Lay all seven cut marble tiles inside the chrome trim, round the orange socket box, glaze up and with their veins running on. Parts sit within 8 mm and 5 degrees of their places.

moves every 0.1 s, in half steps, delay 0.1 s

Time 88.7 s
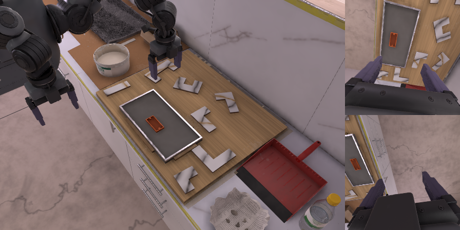C548 R418660396500600500421500438094e347556375 L495669455500600500579500562094e471579523

hold
R500496500 L500496500
R500486500e500486500 L500486500e500486500
R500472500e502470499 L500472500e500470500
R502460499e500460500 L502460499e500460500
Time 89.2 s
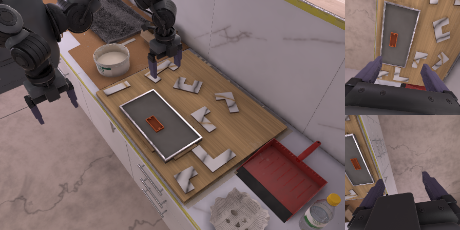C548 R417657396500600500421500438094e347555375 L495667455500600500579500562094e471578523

R500452500e497458502 L500452500e497456500
R500448500e494456502 L500448500e496456501
R500454500e498458501 L500454500e498458501
R500460500e500460500 L500460500e500460500
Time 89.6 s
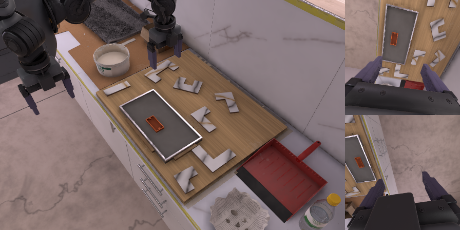C548 R418647395500600500421500438094e346546376 L495656455500600500579500562094e471569523

R500462500e500460500 L500462500e500460500
R500462500e500460500 L500460500e500460500
R500460500e502460499 L500460500e500460500
R500462500e502460499 L500462500e500460500
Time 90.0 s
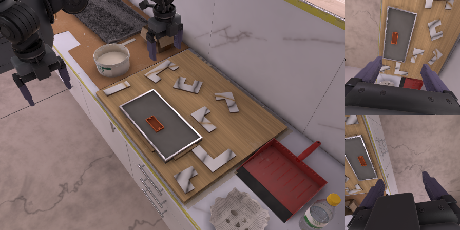C548 R418638395500600500421500438094e346537376 L495647455500600500579500562094e471560523

R500462500e502460499 L500462500e500460500
R498462501e500460500 L500460500e500460500
R501460502e500460500 L500460500e500460500
R500464500e503462500 L500466500e503462500
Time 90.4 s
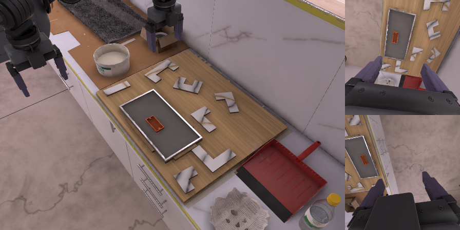C548 R417629396500600500421500438094e347528376 L495638455500600500579500562094e471551523

R500474500e508464497 L500476500e507468500
L500488500
R500498500
hold
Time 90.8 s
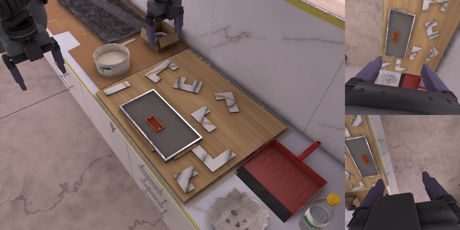C548 R418625396500600500421500438094e348521375 L495634455500600500579500562094e472544523

hold
hold
hold
B507500493
B520498480
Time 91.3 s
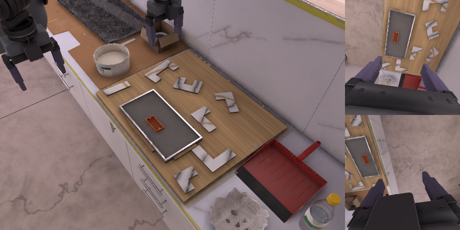C548 R417625396500600500421500438094e347522375 L495634455500600500579500562094e471545523

B535496466
B547495454
B553494447
B552494447
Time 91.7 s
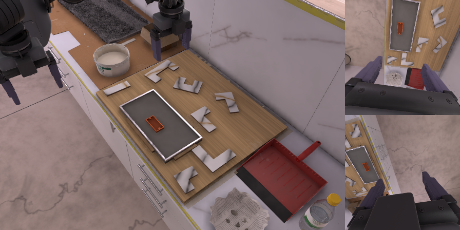C548 R419625379500600500416500446094e347522365 L502634431500600500584500554094e485545501

B546495453
B536496464
B522498478
hold
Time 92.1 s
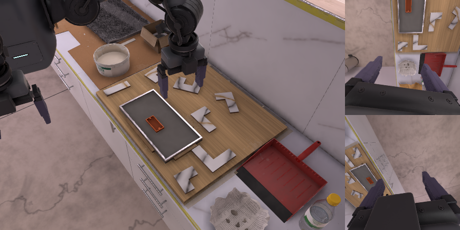C548 R418625353500600500409500458094e345522350 L508634392500600500591500542094e501545465

hold
hold
hold
hold
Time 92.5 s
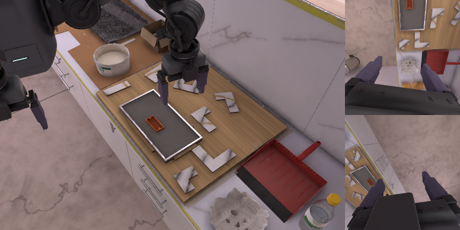C548 R418625352500600500409500459094e345522349 L508634390500600500591500540094e502545462

hold
L506510511500512500460
L515524523500526500500
L525540539500540500500
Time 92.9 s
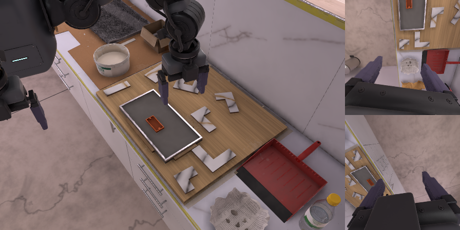C548 R418625352500600500409500460094e345522349 L509635390500600500593500537094e502545463

L533552550500554500500
L537556558500560500500
L538558559500562500500e490508530
L538558559500562497500
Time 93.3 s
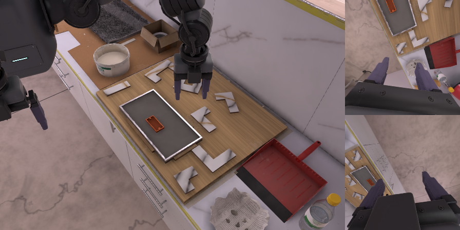C548 R418625352500600500409500460094e345522349 L515645401499600500600501500057e503551470

L538558559500562497500
L538558559500564500500
L538556559500564500500
L538556559499562498500
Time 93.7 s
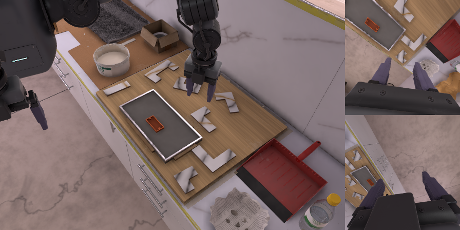C548 R418625352500600500409500460094e345522349 L524659414499600500589501454054e501551474

L538558559499562498500
L540558558500562497500
L538558556502564499500
L538558559500564500500
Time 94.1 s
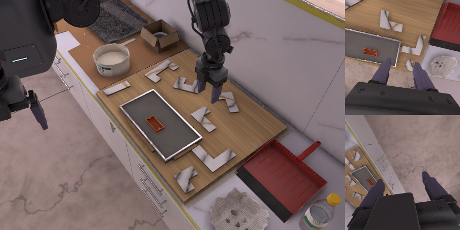C548 R418625352500600500409500460094e345522349 L532672427500600500558500419054e501553475

L538558559500562500500
L538558559499562498500
L538558559499564498500
L538558559500562500500
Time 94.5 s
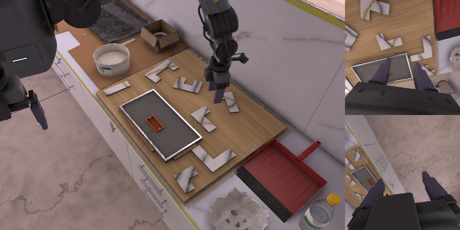C548 R418625352500600500409500460094e345522349 L540685440499600500514500401054e505557473

L537558558502562499500
L537558558499564498500
L538558559499564498500
L538558559502562499500
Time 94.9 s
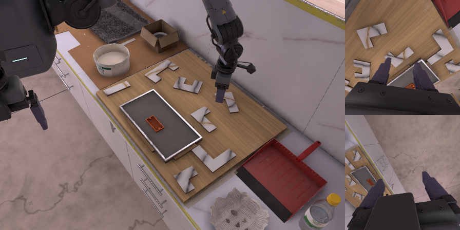C548 R418625352500600500409500460094e345522349 L549698453499600500466500406054e510564470

L537558558500562500500
L537558558499562498500
L538558559499562498500
L538560559500562500500
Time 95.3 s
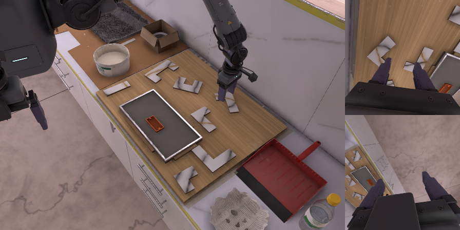C548 R418625352500600500409500460094e345522349 L557711466500600500427499432054e515576468

L537562558502562499500
L533562550500554497500
L527558542499546498500
L518548527500532500500
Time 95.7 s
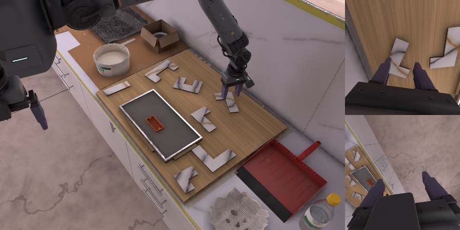C548 R418625352500600500409500460094e345522349 L565724478500600500404500471054e517593468

L509536515502516499500
L505520504500506497500
L503506500
hold
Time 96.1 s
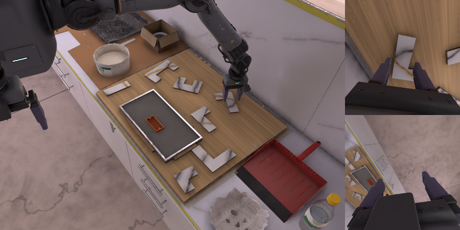C548 R418625352500600500409500460094e345522349 L567732482500600500401500487054e516604470

hold
hold
hold
L500518500
L498532501
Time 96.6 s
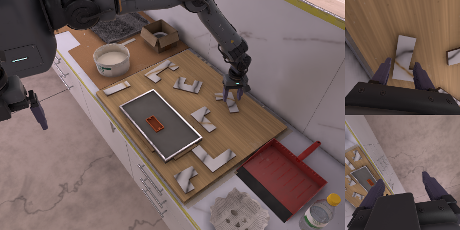C548 R418625352500600500409500460094e345522349 L568733482500600500401500486054e516604470

L497530500
L500518500500500500500
L502512499
L502512499
